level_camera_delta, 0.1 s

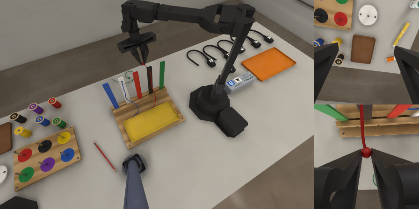R -65 453 469, 14 97 -19, -88 3 -48, 10. L -646 330 59, 0 100 -3, -83 -2 -56, 66. Camera 651, 0 87 50, 100 0 0

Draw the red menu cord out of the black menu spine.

R485526527501501501497 L500500500
